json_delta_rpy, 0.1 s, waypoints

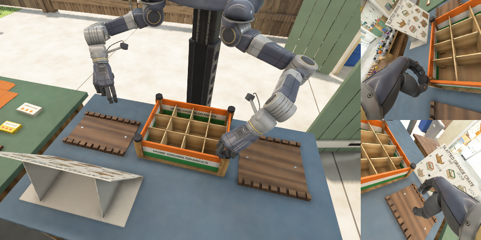R 505 -143 203, 1 0 -100, 71 71 1, 47, tips 15 16 125, 24 78 125, 6 78 125, -10 40 66, -22 39 59. L 499 378 154, 0 0 -100, -71 70 0, 25, tips 15 -26 124, 24 -66 125, 6 -66 125, -10 -42 56, -22 -42 51. Base. Camera 936 421 749, -60 -33 -73, -49 87 1

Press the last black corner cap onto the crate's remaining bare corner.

{"right": {"position": {"x": -0.1, "y": -0.3, "z": 0.0}, "grip": 0.50, "thumb": {"thumb_x": 0.2, "thumb_y": -0.6, "thumb_z": 0.0}, "index": {"index_x": -0.1, "index_y": -0.3, "index_z": -0.1}, "middle": {"middle_x": 0.1, "middle_y": -0.6, "middle_z": 0.0}, "ring": {"ring_x": -0.1, "ring_y": 0.5, "ring_z": -1.1}, "little": {"little_x": 0.4, "little_y": 0.4, "little_z": -0.9}}, "left": {"position": {"x": 0.1, "y": -0.4, "z": -0.2}, "rotation": {"roll": 0.2, "pitch": 0.4, "yaw": 0.0}, "grip": 0.11, "thumb": {"thumb_x": 3.2, "thumb_y": -35.1, "thumb_z": -14.8}, "index": {"index_x": -3.0, "index_y": 17.8, "index_z": -6.1}, "middle": {"middle_x": -0.5, "middle_y": 19.4, "middle_z": -8.3}, "ring": {"ring_x": -0.5, "ring_y": 0.4, "ring_z": 0.4}, "little": {"little_x": 0.4, "little_y": 0.0, "little_z": 0.0}}, "base": {"forward": 0.1, "left": 0.0, "turn_left": 0.0}}
